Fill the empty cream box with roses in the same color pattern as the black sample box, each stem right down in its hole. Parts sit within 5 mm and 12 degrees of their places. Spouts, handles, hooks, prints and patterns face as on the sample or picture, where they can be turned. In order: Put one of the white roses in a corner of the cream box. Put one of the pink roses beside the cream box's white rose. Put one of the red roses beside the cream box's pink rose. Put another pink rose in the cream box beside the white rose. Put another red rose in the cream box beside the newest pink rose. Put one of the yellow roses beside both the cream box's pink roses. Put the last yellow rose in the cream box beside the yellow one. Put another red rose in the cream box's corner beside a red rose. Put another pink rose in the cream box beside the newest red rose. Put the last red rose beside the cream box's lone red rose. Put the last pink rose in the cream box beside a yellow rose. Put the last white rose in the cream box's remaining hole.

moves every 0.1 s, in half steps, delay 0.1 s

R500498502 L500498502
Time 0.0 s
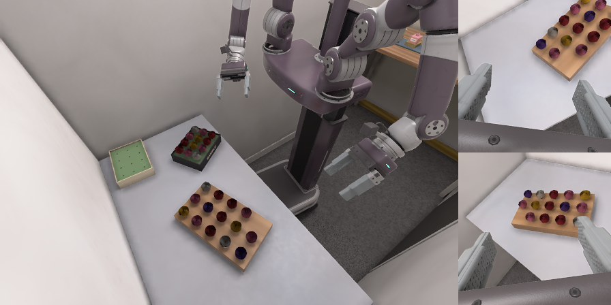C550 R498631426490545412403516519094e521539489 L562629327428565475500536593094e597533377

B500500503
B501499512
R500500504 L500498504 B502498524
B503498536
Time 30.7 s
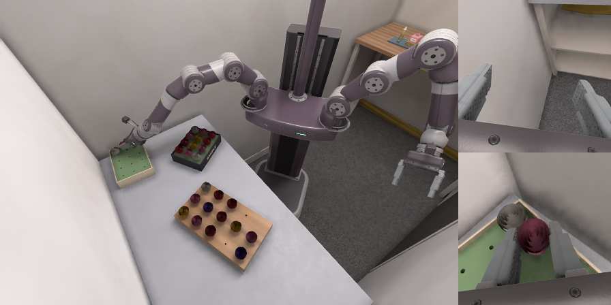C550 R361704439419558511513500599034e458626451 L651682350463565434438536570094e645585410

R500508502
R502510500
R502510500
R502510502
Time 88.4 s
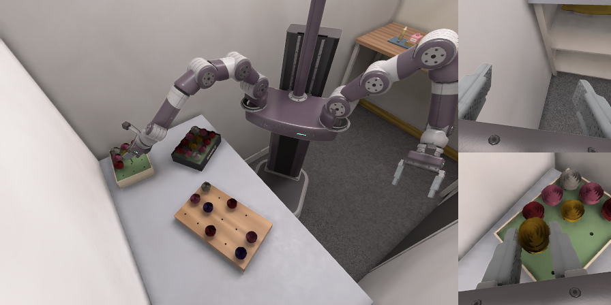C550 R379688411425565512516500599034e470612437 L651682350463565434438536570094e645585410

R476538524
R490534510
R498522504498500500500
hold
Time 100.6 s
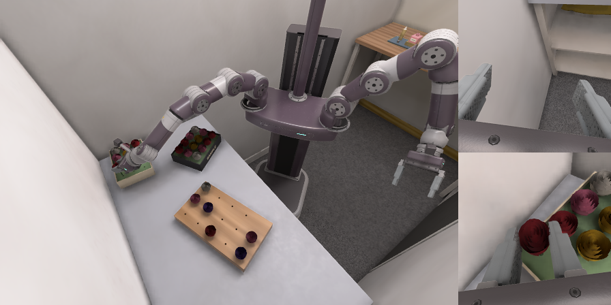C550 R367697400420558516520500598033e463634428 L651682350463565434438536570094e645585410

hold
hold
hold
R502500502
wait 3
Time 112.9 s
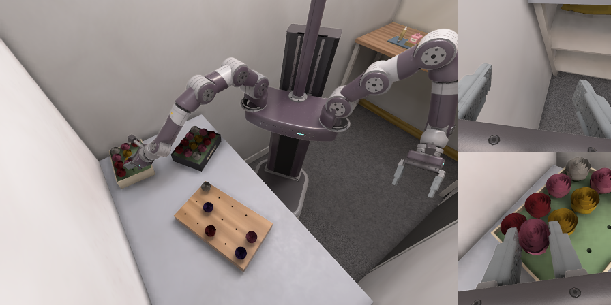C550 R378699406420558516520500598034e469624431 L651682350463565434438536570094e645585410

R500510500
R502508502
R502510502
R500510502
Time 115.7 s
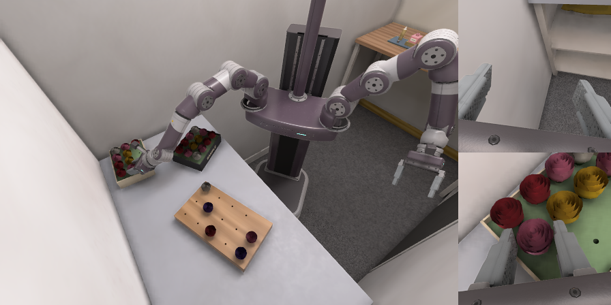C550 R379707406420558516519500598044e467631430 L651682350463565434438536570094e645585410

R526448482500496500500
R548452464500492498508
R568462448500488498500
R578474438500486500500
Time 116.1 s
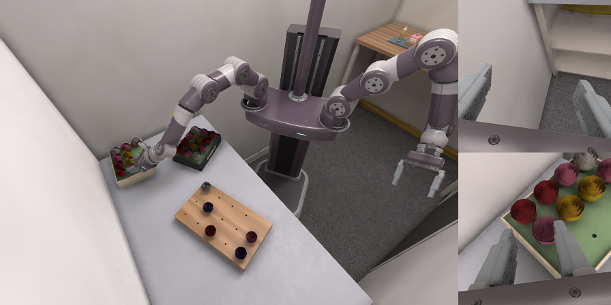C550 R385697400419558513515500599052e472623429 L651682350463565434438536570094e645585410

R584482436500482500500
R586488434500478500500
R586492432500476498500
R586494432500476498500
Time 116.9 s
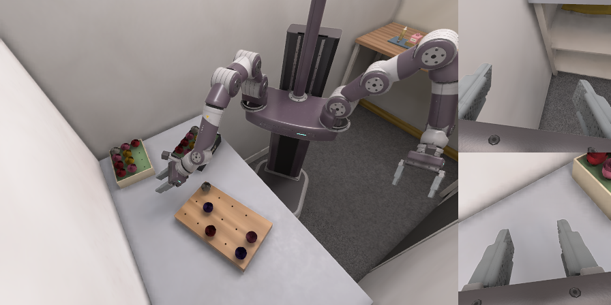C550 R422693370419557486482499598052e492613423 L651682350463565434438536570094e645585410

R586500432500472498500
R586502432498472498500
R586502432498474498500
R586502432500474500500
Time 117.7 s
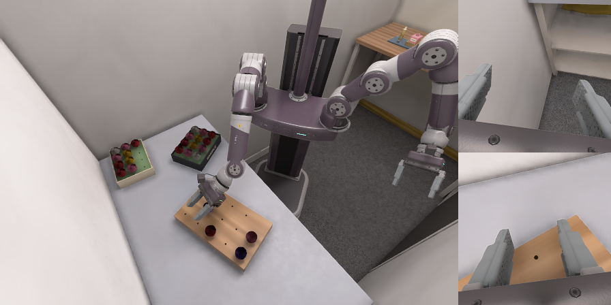C550 R459694340431558458447499585052e509614415 L652682349463565434438536570094e645585410

R558510456498488500500
R546514466500492500500
R530516478
R514518490498496498500
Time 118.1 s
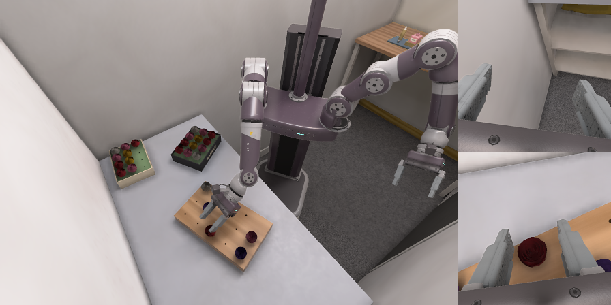C550 R470697331434558453441499581052e515618411 L652682350463565434438536570094e645585410

R506510496
hold
R500498502500500500500
hold
hold
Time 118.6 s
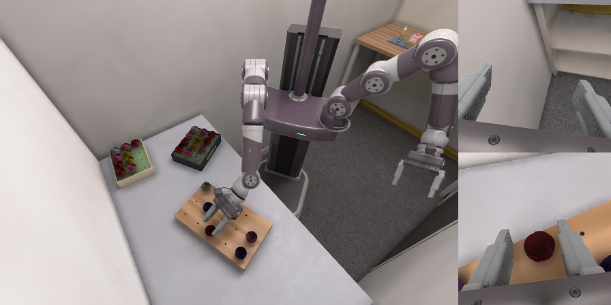C550 R472699329435558452440500580052e516620410 L651682350463565434438536570094e645585410

hold
R498498504
R498504504
R498518504
R498528502500500500497
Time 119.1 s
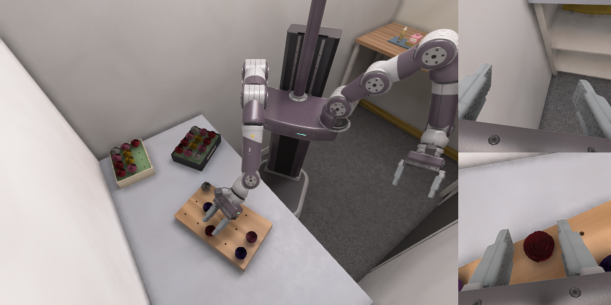C550 R472700329435558452440500580052e516621409 L651682350463565434438536570094e645585410

R498532502
R498528502500500500497
R500522504
R500512504498500500497
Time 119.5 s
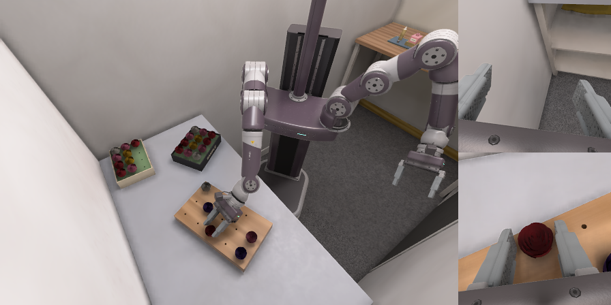C550 R471706329434558452441499580045e515626408 L651682349463565434438536570094e645585410

R500504502
R498500502500500500497
hold
R500498502500500500497
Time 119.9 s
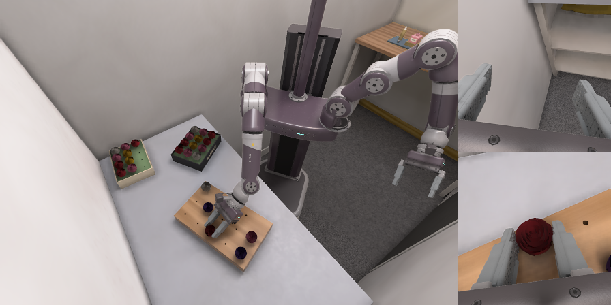C550 R471708329434558452441500580040e515627407 L651682350463565434438536570094e645585410

hold
hold
R498480504500500500497
R498458504
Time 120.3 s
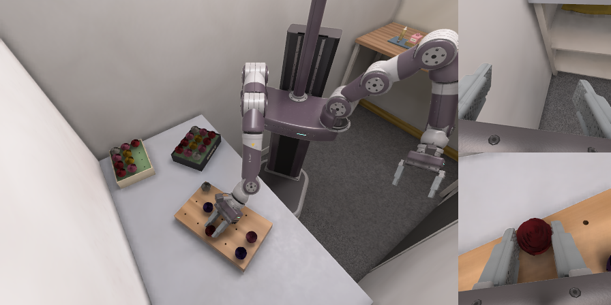C550 R472708329434558452441499580038e515627407 L651682350463565434438536570094e645585410

R494434508
R486422516500502500497
R464426540500506500500
R440440564500510500500
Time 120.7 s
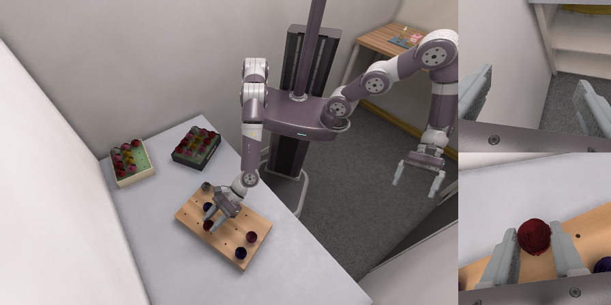C550 R470696331434558452441499581036e515617411 L652682350463565434438536570094e645585410

R426458578500514500500
R422474586500516500497
R420482588500518500500
R420486588500522500500
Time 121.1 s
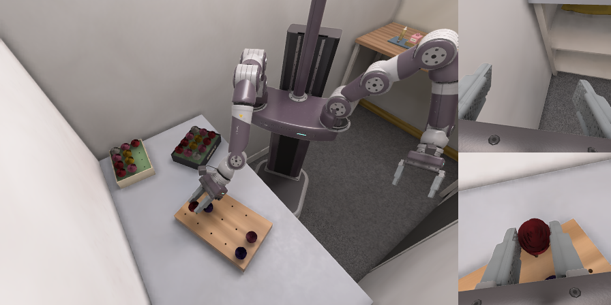C550 R456686346430558458448500585035e509607421 L651682350463565434438536570094e645585410

R420490588500524500500
R420494590502524500500
R418494590500524500500
R418496590500526500500
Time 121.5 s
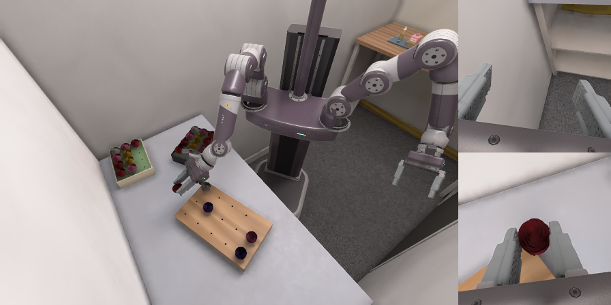C550 R440684365425558469462500592034e503603429 L651682350463565434438536570094e645585410

R418498590500526500500
R420498590500526502500
R420498590502526502500
R420500590502528500500
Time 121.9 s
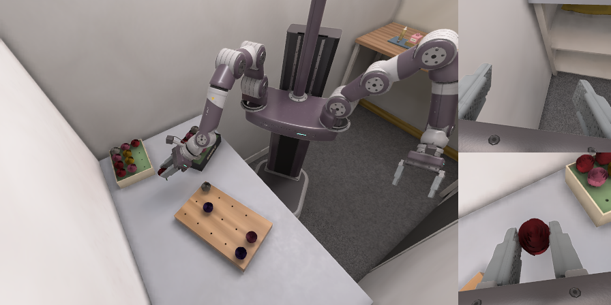C550 R423684383420558483479500598034e496602434 L651682350463565434438536570094e645585410

R420502590500526500500
R420504590500524500500
R420504590500524500500
R422506588500522502500
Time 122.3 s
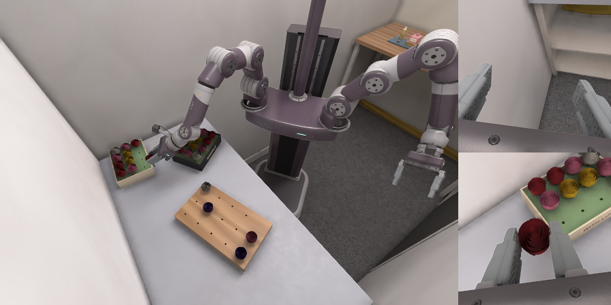C550 R406684402419559498497500600034e488602439 L651682350463565434438536570094e645585410

R422510586500520502500
R424514586500518500500
R428520580500516500500
R436526572500514502500
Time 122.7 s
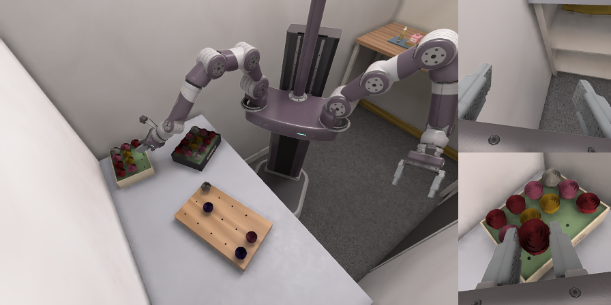C550 R390687420420559510512500599034e478606444 L651682350463565434438536570094e645585410

R450532558500510502500
R466536542
R482534524
R492528510500502500500
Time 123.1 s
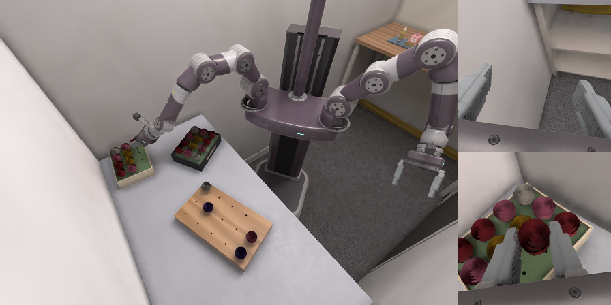C550 R379694432420558515519500598034e470613447 L651682350463565434438536570094e645585410

R498514504
hold
hold
hold
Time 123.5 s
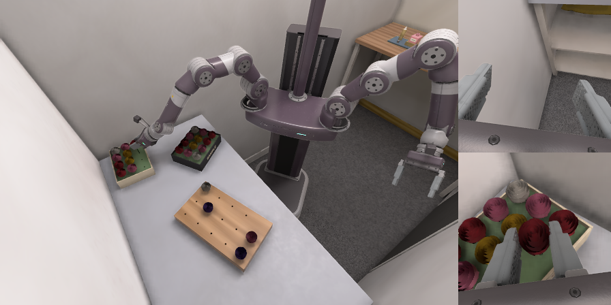C550 R378698434421558516520500598034e469616447 L651682350463565434438536570094e645585410

R500504502
R500508500
R502510500
R502510502
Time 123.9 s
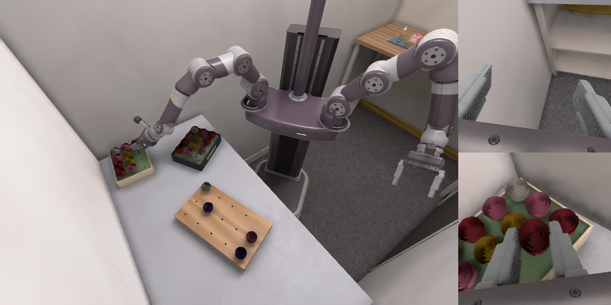C550 R378699433420558516520500598034e468617447 L651682350463565434438536570094e645585410

R502510502
R500510502
R500510502
R500510502
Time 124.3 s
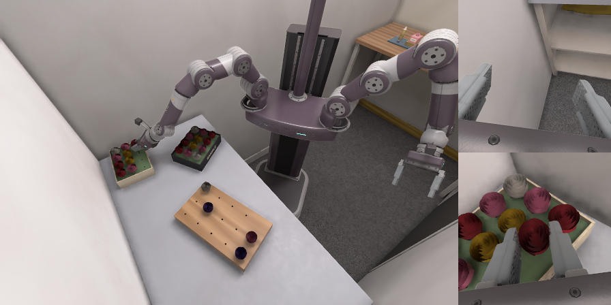C550 R378701434420558516520500598034e468618446 L651682350463565434438536570094e645585410

R500510502
R502510502
R502510502
R500510500500500502500
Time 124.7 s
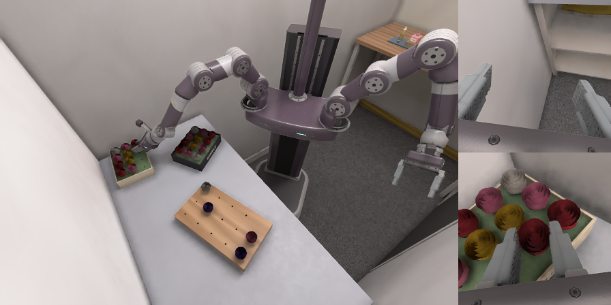C550 R378704434420558516520500598034e467620446 L651682350463565434438536570094e645585410

R500510500
R500510502
R502510502
R502510502
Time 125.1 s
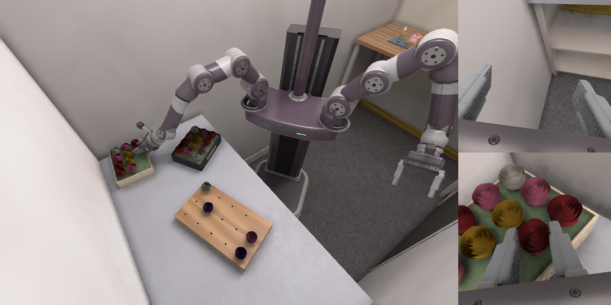C550 R378706434420558516520500598034e467622446 L651682350463565434438536570094e645585410

R500510500
R500508502
R502498502
hold
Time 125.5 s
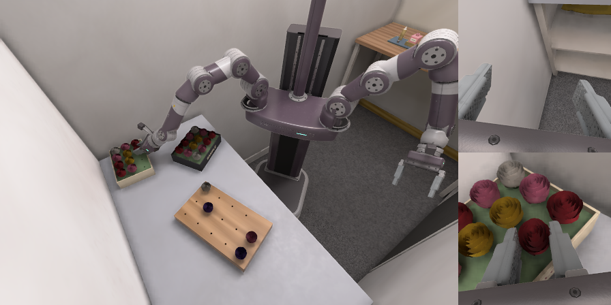C550 R378708434420557516520500598034e466624445 L651682350463565434438536570094e645585410

hold
hold
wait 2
R500498500500500500509
hold
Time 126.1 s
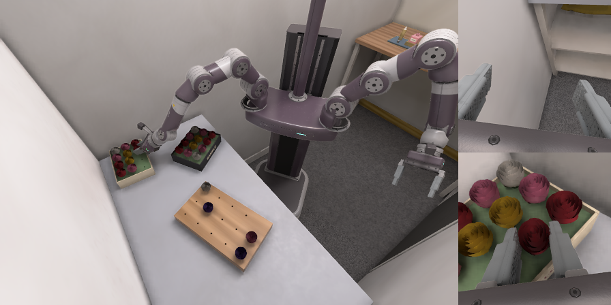C550 R378708434420558516520500598034e467623446 L651682350463565434438536570094e645585410

hold
hold
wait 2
R502478502
R506458496
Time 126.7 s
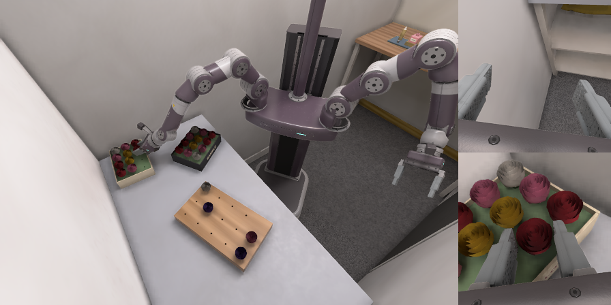C550 R378708434420558516520500598043e467623445 L651682350463565434438536570094e645585410

R528452478500496500500
R552456458500492500509
R570466444500490500500
R580476436500488498500
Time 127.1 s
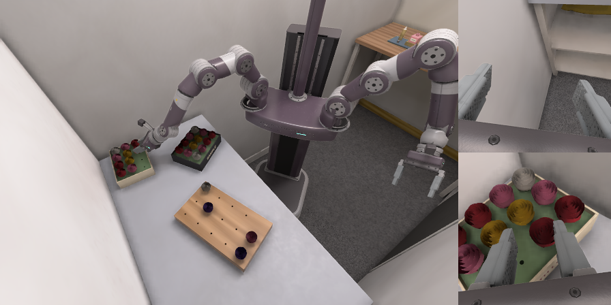C550 R384699429419558514517500599045e472615445 L651682350463565434438536570094e645585410

R584484434500486498500
R584488432500484500500
R584492432500482500500
R584494430500480498500
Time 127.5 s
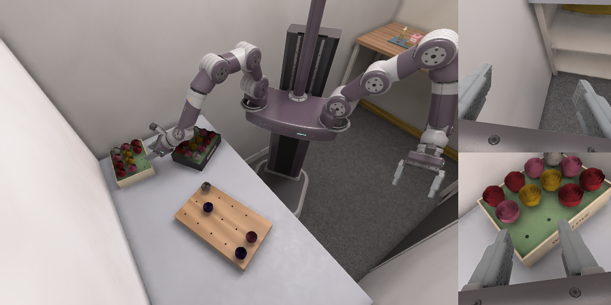C550 R401694414418558506506499600052e483609440 L651682350463565434438536570094e645585410

R584494430500478498500
R586496430500478500500
R586498430500478500500
R584498428500476498500
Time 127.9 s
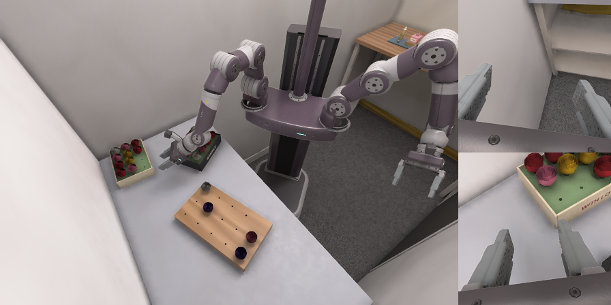C550 R420693399419558493491499600052e493606437 L651682350463565434438536570094e645585410

R584498430500476498500
R586498430498476500500
R586500430498474500500
R586500428500474498500
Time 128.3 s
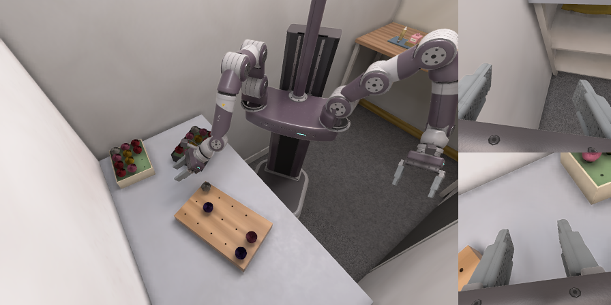C550 R438693383421557479474499597052e502605433 L651682350463565434438536570094e645585410

R586500428500474498500
R586502430500474498500
R586500430500476498500
R586500428498476500500
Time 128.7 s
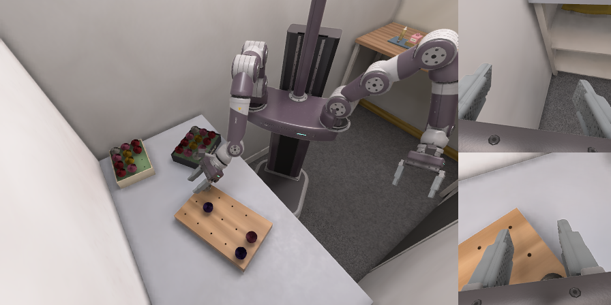C550 R456693367426558465456499590052e510605429 L651682350463565434438536570094e645585410

R586502428498476500500
R586502428500476500500
R586502428500478498500
R586502428498480498500
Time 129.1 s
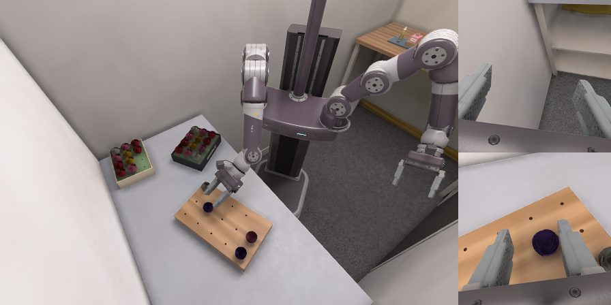C550 R475693351433558453442498581052e518607424 L652682350463565434438536570094e645585410

R586504430498480500500
R586506432500480500500
R580508436500484498500
R572508442498486498500
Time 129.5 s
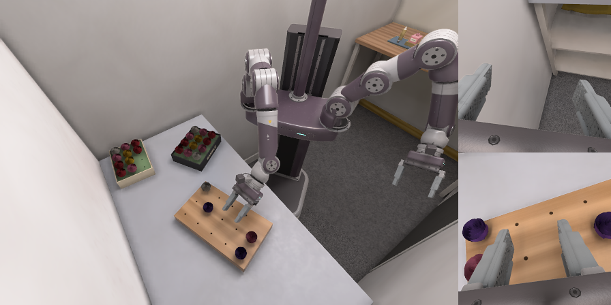C550 R493694336440558445431498572052e526612417 L651682350463565434438536570094e645585410

R560510452498490500500
R546514462498492500500
R532516474
R518514486500496498500
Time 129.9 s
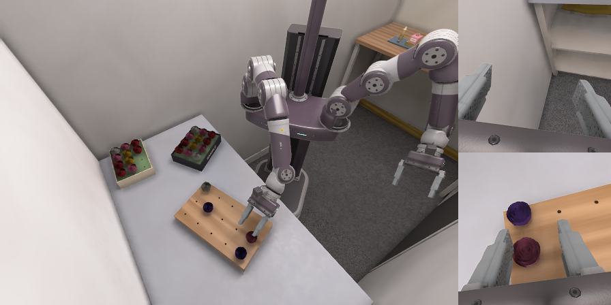C550 R506697325445558440426499567052e531618411 L652682350463565434438536570094e645585410

R508508494
hold
hold
hold
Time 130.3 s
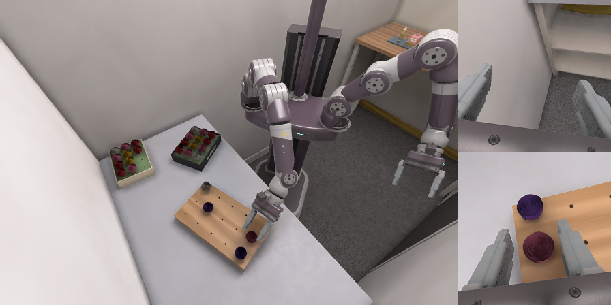C550 R509699322446559439425499566052e533621410 L651682350463565434438536570094e645585410

hold
hold
R498498504
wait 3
R498510502
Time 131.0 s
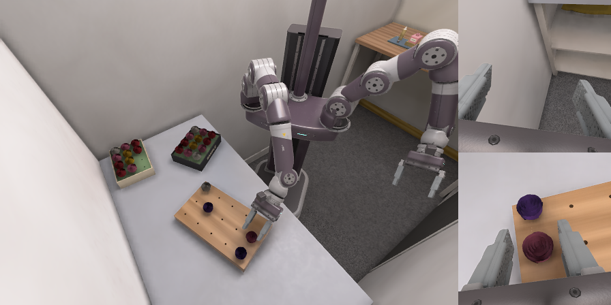C550 R508699322446558439425499566052e532620410 L651682350463565434438536570094e645585410

R498524502498500500497
R500532502
R500532502
R500524502500500502497
